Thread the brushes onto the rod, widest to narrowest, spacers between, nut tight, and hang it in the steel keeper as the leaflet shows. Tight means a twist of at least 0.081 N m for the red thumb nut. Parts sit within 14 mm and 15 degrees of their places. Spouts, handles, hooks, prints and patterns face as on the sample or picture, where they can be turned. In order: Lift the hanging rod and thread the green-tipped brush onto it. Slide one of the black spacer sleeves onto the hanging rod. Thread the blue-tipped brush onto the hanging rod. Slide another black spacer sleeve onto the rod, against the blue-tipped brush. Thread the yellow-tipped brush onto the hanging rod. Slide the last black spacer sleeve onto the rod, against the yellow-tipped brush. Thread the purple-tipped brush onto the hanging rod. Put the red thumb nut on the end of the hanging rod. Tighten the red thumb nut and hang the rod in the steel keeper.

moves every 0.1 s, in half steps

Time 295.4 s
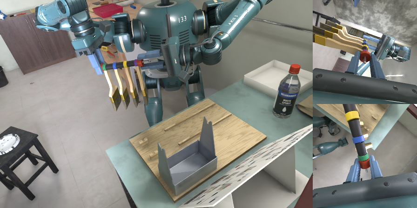C538 R441585411513599496483499401023e385549466 L476577405402511516488401493026e580544445

L499500502475504505500
L500500500451506509500
L500500500426508512500
L499500502407510516500e517524492
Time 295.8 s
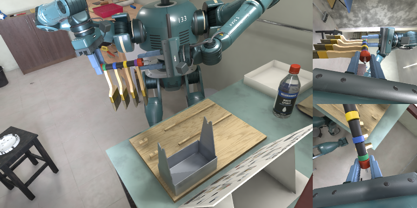C538 R441585411513599496483499401023e385549466 L476577405402511516496407537026e583547444

L499500502398512518500
L500498500397512517500
L500498500397512517500
L499500502395512519500
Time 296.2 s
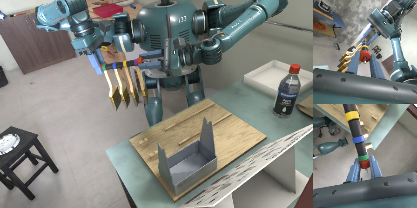C538 R441585411513599496483499401023e385549466 L476577405402511516511461592026e587553442

L499500502397512517500
L499500502397512517500e512530493
L499500502398512518500
L499500502398514518500
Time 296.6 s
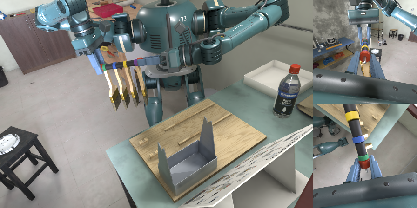C538 R441585411513599496483499401023e385549466 L476577405402511516519539590026e590561441

L501500503397514517500
L501498503397512517500
L499500502397512517500e504534493
L499500502397514517500
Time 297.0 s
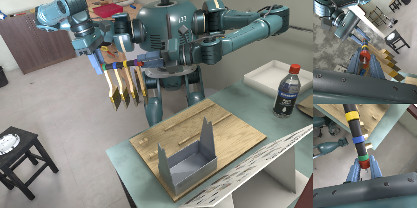C538 R441585411513599496483499401023e385549466 L476577405402511515516593533026e592569439

L499500502398514518500
L499500502397514517500
L501500503397512517500
L499500502398512518500e498532496
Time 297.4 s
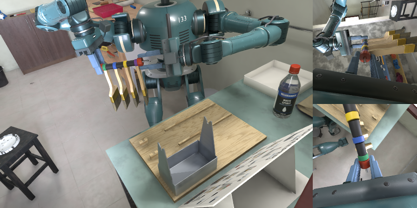C538 R441585411513599497484499401023e385549466 L476577405402511515503590456026e592578438

L499500502397514517500
L499500502397514517500
L501500503398512518500
L501502503397512517500
